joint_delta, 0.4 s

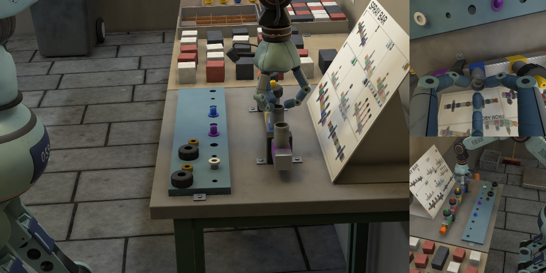R joints 8 41 73 2 58 -57, 591 -82 103, 1 0 -100, 66 75 1, 29, tips 0 -23 132, 19 11 132, -19 10 132. Torso joints 282. Base. Camera 447 -1407 647, -1 91 -41, 100 -1 -4

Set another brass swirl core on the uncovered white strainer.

R501480504500516500502t500499501i501501501m499501501 B500500500
